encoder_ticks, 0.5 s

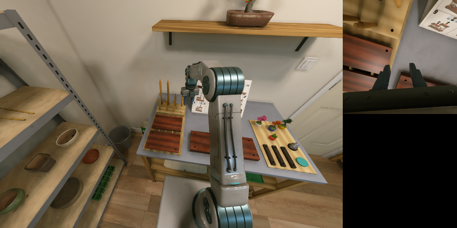R joints -13 38 1 78 0 67 -9, 624 137 188, -7 -1 -100, 38 -92 -2, 40. Torso joints 529. Base. Camera 2 163 720, 68 10 -73, 15 -99 0
1900,2485,2054,2936,2051,2814,1945,40,529,0,0,2048

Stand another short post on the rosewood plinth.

1832,2619,2098,2702,2008,2873,1866,40,529,0,0,2048
